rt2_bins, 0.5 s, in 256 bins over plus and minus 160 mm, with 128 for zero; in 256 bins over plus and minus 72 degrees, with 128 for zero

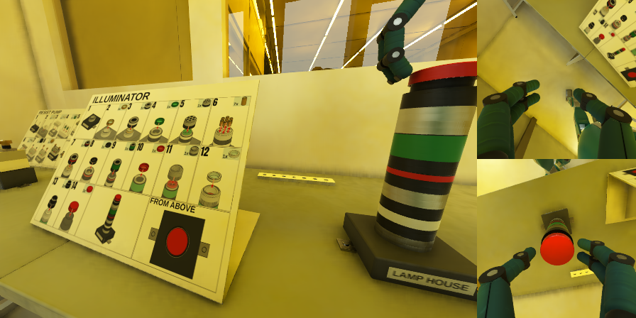R 280 -339 265, 0 -1 -100, 77 63 -1, 64, tips 0 -41 146, 12 40 146, -12 40 146. L 357 330 308, 24 0 -97, -1 -100 0, 52, tips 0 35 145, 12 -34 146, -12 -34 146. Base. Camera 191 -38 198, 89 -39 -22, -40 -91 0

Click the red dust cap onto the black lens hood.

0 157 149 163 128 128 128 72 128 124 128 128 132 128 128 132 128 128 128 128 128 128 128 149 128 128 128 128 128 128 128 128 128 128 128 128
